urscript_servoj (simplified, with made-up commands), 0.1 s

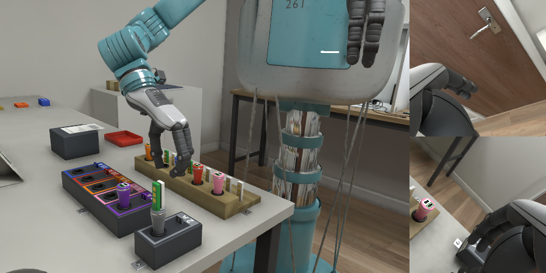R joints 41 36 -49 79 78 -57 -51, 495 -182 107, 1 2 -100, 35 94 2, 32, tips 15 23 124, 24 70 125, 6 71 125. L joints 72 31 -72 121 39 -98 77, 464 92 310, 0 0 -100, -100 0 0, 96, tips 15 12 123, 21 -106 124, 4 -106 125. Torso joints 361. Base. Camera 947 70 313, -89 -36 -28, -39 92 4
right: servoj([0.7214, 0.6319, -0.8487, 1.3712, 1.3682, -1.0004, -0.8854])
right: rq_move(169)
right: set_thumb([0.015, 0.023, 0.124])
right: set_index([0.024, 0.070, 0.125])
right: set_middle([0.006, 0.071, 0.125])
left: servoj([1.2556, 0.5479, -1.2510, 2.1065, 0.6728, -1.7152, 1.3380])
left: rq_move(0)
left: set_thumb([0.015, 0.012, 0.123])
left: set_index([0.021, -0.106, 0.124])
left: set_middle([0.004, -0.106, 0.125])
set_torso([0.361])
set_base([0.000, 0.000, 0.0000])

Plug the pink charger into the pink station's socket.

right: servoj([0.6547, 0.6485, -0.8899, 1.5676, 1.2225, -0.9638, -0.6611])
right: rq_move(170)
left: servoj([1.2555, 0.5478, -1.2515, 2.1063, 0.6719, -1.7153, 1.3380])
